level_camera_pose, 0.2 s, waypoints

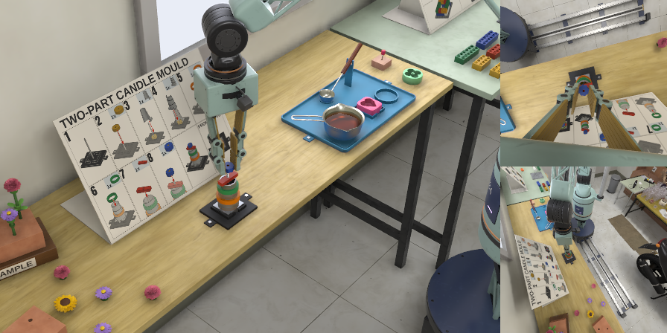R -49 1100 1372, 0 100 0, -90 0 -44, 24. Camera 1253, 0 63 78, 100 0 0
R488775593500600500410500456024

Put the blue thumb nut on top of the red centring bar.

R488776593500600500410500456020
